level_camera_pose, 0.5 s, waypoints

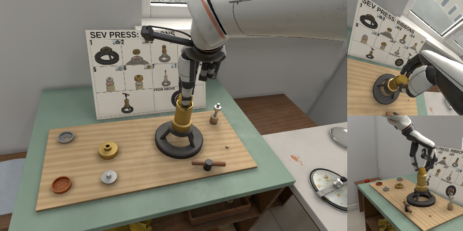R 72 360 510, 1 100 -1, 9 1 100, 31, tips 21 38 177, 34 90 178, 9 90 178, -14 61 80, -31 59 72. Camera 559, 7 65 75, 99 -10 0
R518590378501600499509501600031t500500500i500500500m500500500r500500500l500500500

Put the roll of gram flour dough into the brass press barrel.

R518592377501600499509501600016t501512497i499495498m500493497r500500499l501500500
